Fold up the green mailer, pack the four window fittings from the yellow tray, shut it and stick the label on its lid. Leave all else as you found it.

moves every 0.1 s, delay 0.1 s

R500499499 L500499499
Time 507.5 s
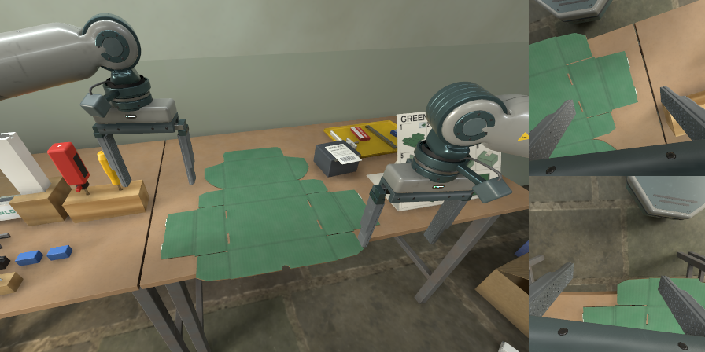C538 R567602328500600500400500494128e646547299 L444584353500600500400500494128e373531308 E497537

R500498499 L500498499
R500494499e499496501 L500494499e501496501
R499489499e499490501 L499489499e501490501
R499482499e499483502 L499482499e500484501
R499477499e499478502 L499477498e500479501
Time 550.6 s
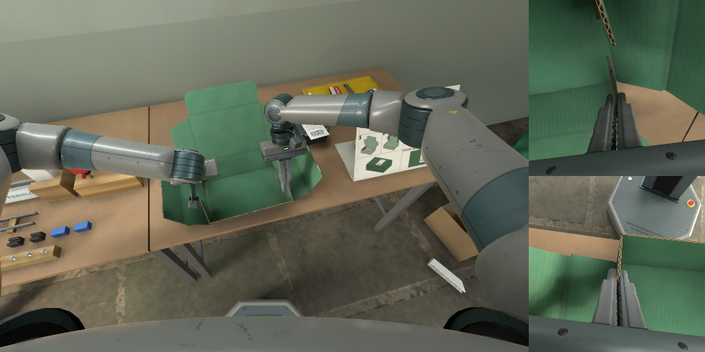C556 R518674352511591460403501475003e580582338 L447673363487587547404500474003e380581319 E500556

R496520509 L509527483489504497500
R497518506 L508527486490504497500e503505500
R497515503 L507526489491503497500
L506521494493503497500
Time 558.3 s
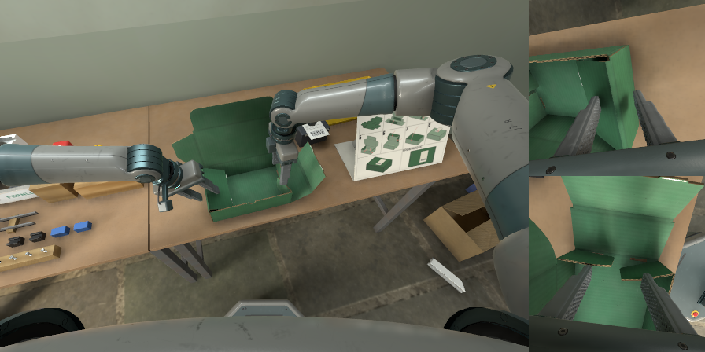C556 R513666364500600501526501403074e589568339 L457670345528593525409534477050e362580303 E500556

L495516495514496526500
L493517493515497523500e540529521
L491516492515498520500
L493511494510499514500
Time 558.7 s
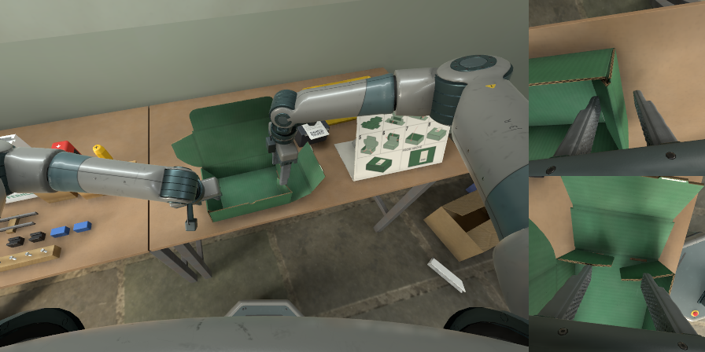C556 R513667364500600501526501403074e588568339 L455676343498592540404509475050e376590312 E500556

hold
L497502498502499503500
hold
hold
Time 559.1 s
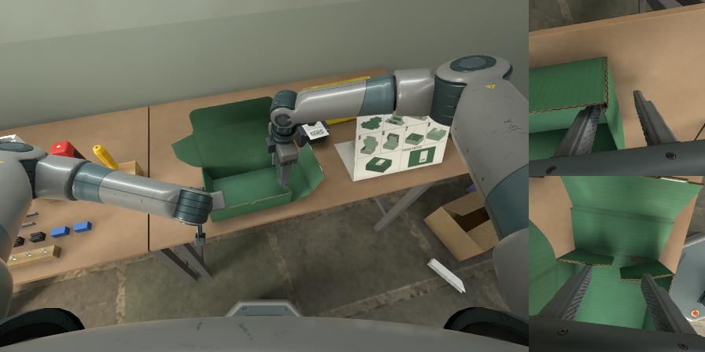C556 R513667364500600501526501403074e588568339 L454679342488587548403501475051e381595314 E500556

L498501499499500501500
hold
hold
L498501499499500501460
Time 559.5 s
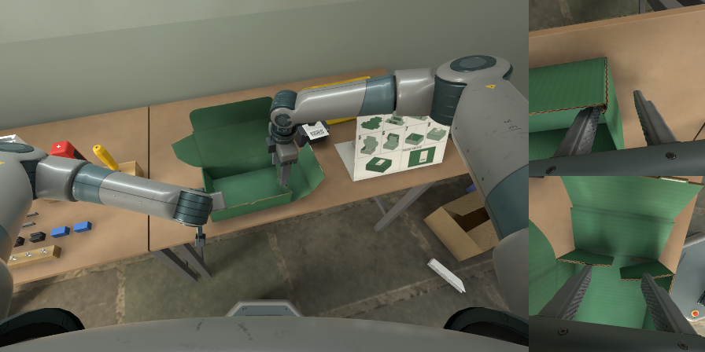C556 R513667364500600501526501403074e588568339 L454679342488586549403501474051e381595314 E500556

L498501499499500501460
L496501499499499501466
hold
R502507497499501500500 L498499499500500501500
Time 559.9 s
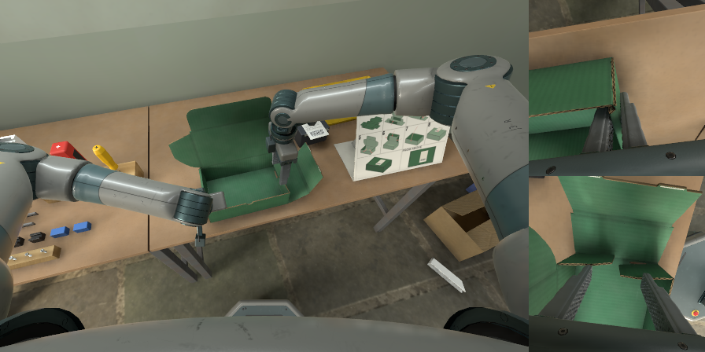C556 R513667364500600501526501403073e588568339 L454679342488587548403501474010e381595314 E500556

R503491493498508500500
R501474489498516501500
R493466485497527501500e505484501
R484467483497535502500e499488502
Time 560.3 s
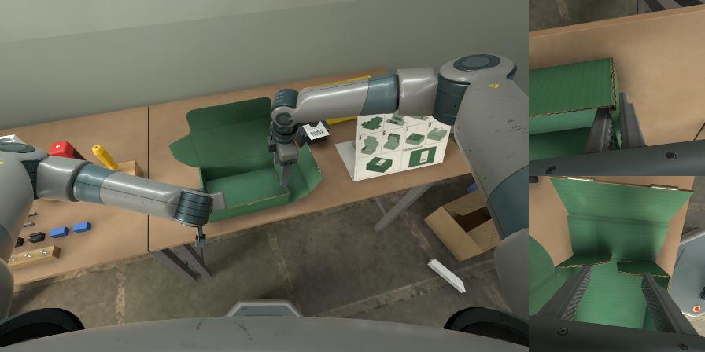C557 R514664362500600499518499402076e590567338 L453679341487587548403500474008e382595313 E500556

R477480481496541502500e490498503
R471489483496544502500e486505503
R466494484495546502500e480508504
R462496486495546502500e477510504
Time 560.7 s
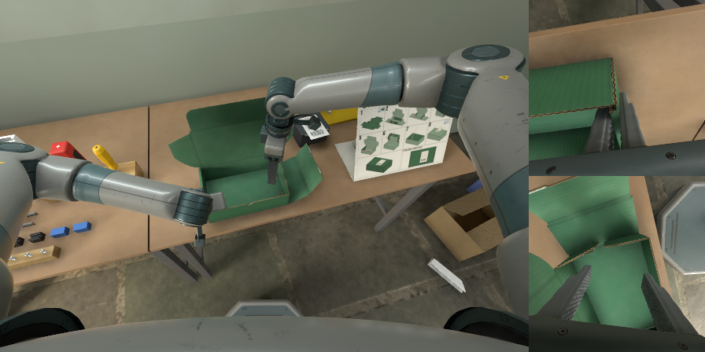C557 R507656357496600497473496404076e588564339 L453679341487587548403500474008e382595314 E500556

R455498491496546502500e469511505
R447499495496546502500e462513505
R438501500497545503500e452514505
R434502502497543503500e448515503
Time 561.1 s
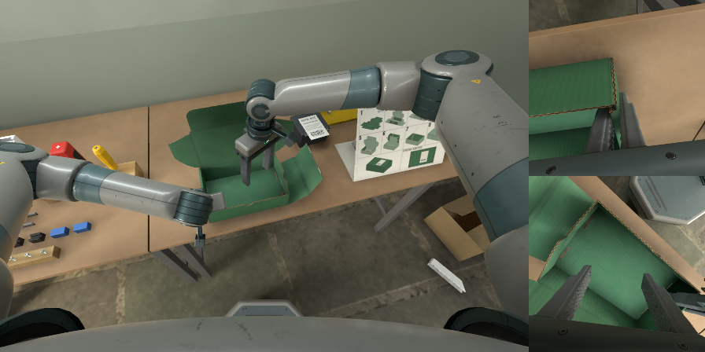C557 R492655353492599495427490432076e578568340 L453679341487587548403499474008e382595313 E500556

R432503500497534502500e442514501
R432503497498524502500e438511499
R431503493499513501500
R436504491
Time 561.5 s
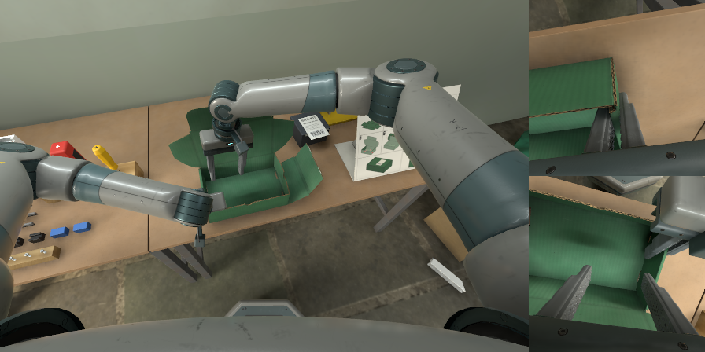C557 R469656353487599495406487470076e559572341 L453679341487587548403500474008e382595313 E500556

R455502492501501501500
R478501495
hold
hold
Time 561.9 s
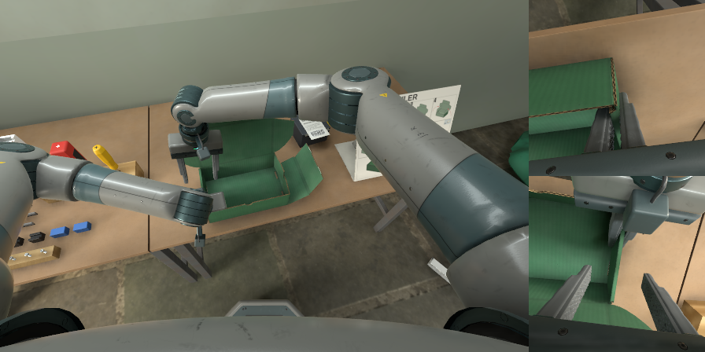C557 R452657351487599496404486475076e543574339 L454679341487587548403500474008e383595313 E500556

hold
R500499499
hold
hold
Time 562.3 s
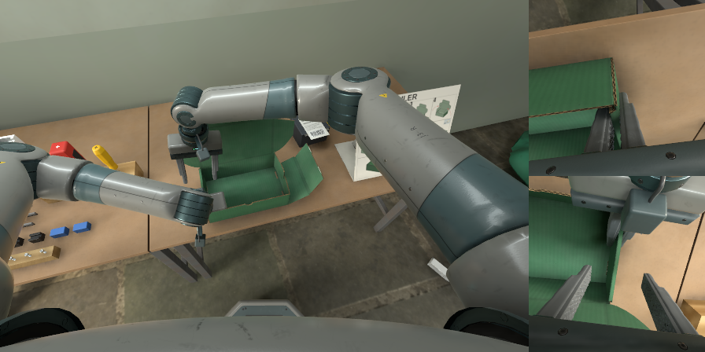C557 R451657351486599496404486474076e543574339 L453679341487587548403500474008e382595313 E500556

R500498499 L500499498
hold
hold
hold
R501499499500500500496 L501499499500500500506
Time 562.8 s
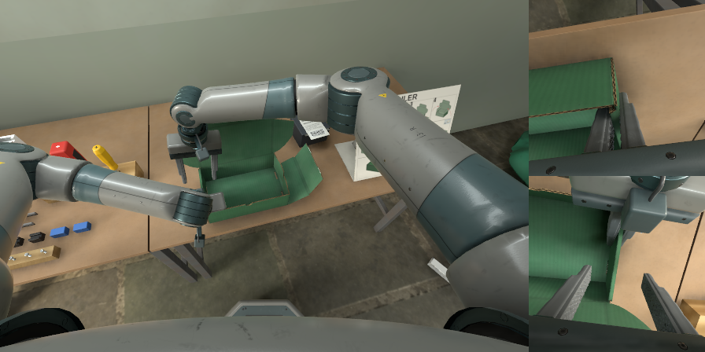C557 R451657351486599496404486474076e543574339 L453679341487587548403500474008e382595313 E500556

hold
R501499499500500500496
hold
R501499498500500500496
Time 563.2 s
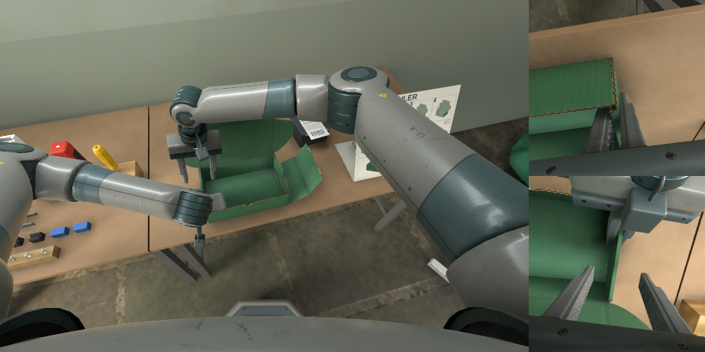C557 R451657351486599496404486474068e543574339 L453679341487587548403500474009e382595313 E500556

hold
R501499499500500500496
hold
R501499499500500500496
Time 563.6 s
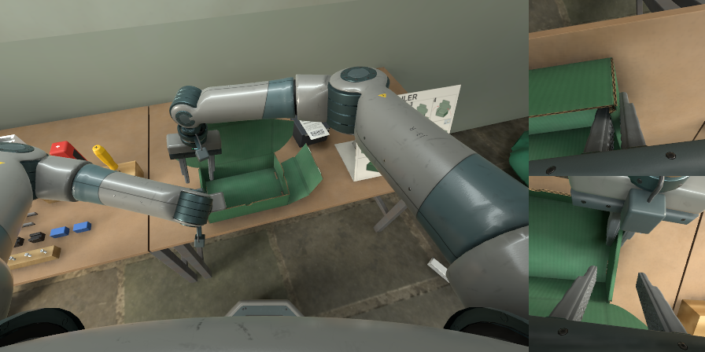C557 R451657351486599496404486474060e542574339 L453679341487587548403500474009e382595313 E500556

hold
R501499499500500500496
R501499499
R501499499500500500496
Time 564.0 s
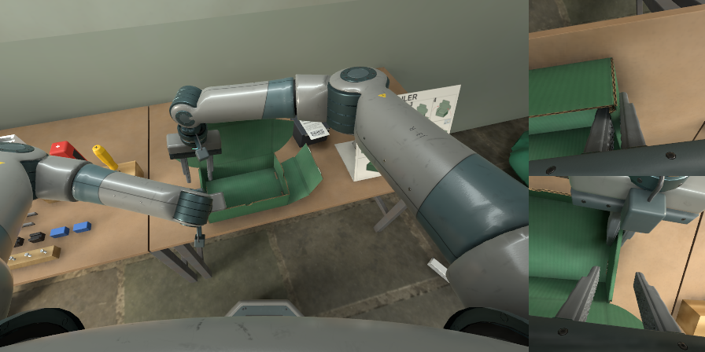C557 R451657351487599496404486474052e542574339 L453679341487587548403500474009e382595313 E500556

hold
R501499499501500500496
hold
R501499499500500500496
